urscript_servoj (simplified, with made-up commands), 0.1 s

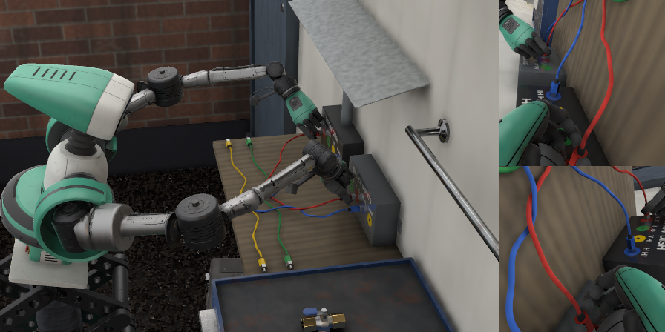R joints 116 27 -91 58 107 -60 -79, 747 -117 966, 60 -15 -79, -4 98 -22, 3, tips 19 34 106, 19 59 108, 6 45 62, -10 43 56, -22 42 51. L joints 116 39 -94 53 131 -61 -101, 746 226 967, 60 -4 -80, 7 100 0, 2, tips 18 -34 106, 19 -59 108, 6 -45 62, -10 -43 56, -22 -42 51. Torso joints 140. Base. Camera 252 -1611 2020, 14 84 -52, 99 -16 -1
right: servoj([2.0325, 0.4721, -1.5869, 1.0042, 1.8706, -1.0402, -1.3875])
right: rq_move(247)
right: set_thumb([0.019, 0.034, 0.106])
right: set_index([0.019, 0.059, 0.108])
right: set_middle([0.006, 0.045, 0.062])
right: set_ring([-0.010, 0.043, 0.056])
right: set_little([-0.022, 0.042, 0.051])
left: servoj([2.0230, 0.6891, -1.6400, 0.9210, 2.2913, -1.0571, -1.7637])
left: rq_move(249)
left: set_thumb([0.018, -0.034, 0.106])
left: set_index([0.019, -0.059, 0.108])
left: set_middle([0.006, -0.045, 0.062])
left: set_ring([-0.010, -0.043, 0.056])
left: set_little([-0.022, -0.042, 0.051])
set_torso([0.140])
set_base([0.000, 0.000, 0.0000])

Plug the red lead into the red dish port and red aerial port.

right: servoj([2.0178, 0.4495, -1.5678, 0.9464, 1.8868, -1.0462, -1.4471])
right: rq_move(255)
right: set_thumb([0.020, 0.055, 0.093])
right: set_index([0.022, 0.040, 0.095])
right: set_middle([0.006, 0.044, 0.063])
right: set_ring([-0.011, 0.043, 0.056])
left: servoj([2.0055, 0.6436, -1.6243, 0.8340, 2.3069, -1.0933, -1.8156])
left: rq_move(255)
left: set_thumb([0.020, -0.055, 0.094])
left: set_index([0.022, -0.038, 0.095])
left: set_ring([-0.011, -0.044, 0.055])
left: set_little([-0.021, -0.042, 0.051])
set_base([0.000, 0.000, -0.0003])
